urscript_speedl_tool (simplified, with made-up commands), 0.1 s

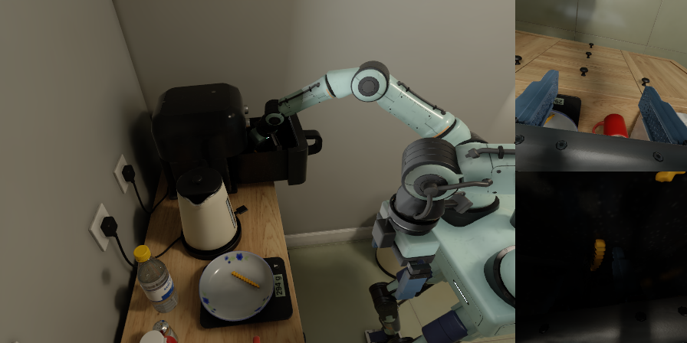R -55 688 958, -36 86 35, -72 -2 -69, 28. L 209 495 311, 0 100 0, 9 0 -100, 94. Camera 739, -4 64 76, 100 6 0

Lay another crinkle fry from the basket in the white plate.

right: speedl(in_tool([0.000, 0.000, 0.000, 0.00, 0.00, 0.00]), a=5)
right: rq_move(190)
left: speedl(in_tool([0.000, 0.000, 0.000, 0.00, 0.00, 0.00]), a=5)
left: rq_move(0)
